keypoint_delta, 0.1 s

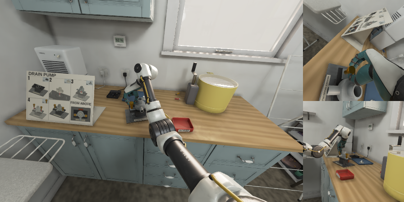R -106 380 549, 0 100 0, -100 0 6, 20, tips 14 29 124, 24 64 126, 6 64 125, -11 43 56, -22 42 51. Base. Head -32 28. Camera 504, 3 55 83, 100 -5 0

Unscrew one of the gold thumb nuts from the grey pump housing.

R500501499501500484499500514t500497500i500503500m500503500r500500500l501499501 B500500500
